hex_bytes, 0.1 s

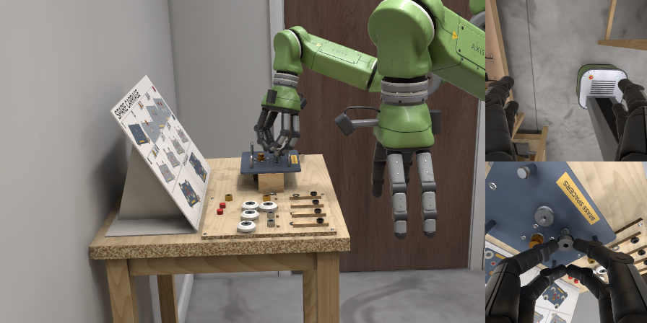R 53 419 1438, -23 94 -26, 75 0 -66, 16, tips 18 -16 146, 18 16 147, -18 7 144, -18 -7 144. L 203 326 800, 0 100 0, 1 0 100, 126, tips 18 74 147, 18 -74 147, -18 -74 147, -18 74 147. Base. Camera 1336, -1 30 95, 100 5 0

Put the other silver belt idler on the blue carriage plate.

80B7FF825800800800FDB800800800800800800800800800800800800800800800800800800000800800800800800800800800800800800800800800800
